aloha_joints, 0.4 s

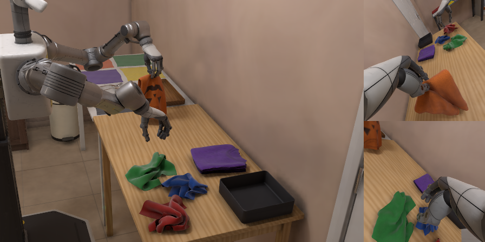R joints 108 106 -136 144 36 -38 71, 472 -360 973, 0 0 -100, 98 22 0, 39, tips 14 23 134, 25 78 135, 7 78 135, -12 79 131. L joints 51 40 -22 112 79 -91 -6, 623 124 1038, 1 -3 -100, -35 94 -3, 0, tips 18 -45 133, 26 -62 136, 6 -60 134, -11 -56 131. Torso joints 698. Base. Camera 19 -1720 1747, 35 83 -44, 93 -37 4
[0.893, 0.690, -0.378, 1.961, 1.371, -1.583, -0.111, 0.00, 0.018, -0.045, 0.133, 0.026, -0.062, 0.136, 0.006, -0.060, 0.134, -0.011, -0.056, 0.131, 1.884, 1.851, -2.372, 2.520, 0.621, -0.656, 1.236, 0.38, 0.014, 0.023, 0.134, 0.025, 0.078, 0.135, 0.007, 0.078, 0.135, -0.012, 0.079, 0.131, 0.698, 0.000, 0.000, 0.000]

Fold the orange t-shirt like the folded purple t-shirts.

[0.870, 0.661, -0.441, 2.116, 1.160, -1.586, 0.226, 0.00, 0.019, -0.060, 0.127, 0.023, -0.050, 0.131, 0.006, -0.056, 0.132, -0.011, -0.056, 0.131, 1.884, 1.850, -2.372, 2.520, 0.620, -0.655, 1.237, 0.38, 0.014, 0.023, 0.134, 0.025, 0.078, 0.135, 0.006, 0.077, 0.135, -0.012, 0.079, 0.131, 0.698, 0.000, 0.000, 0.000]
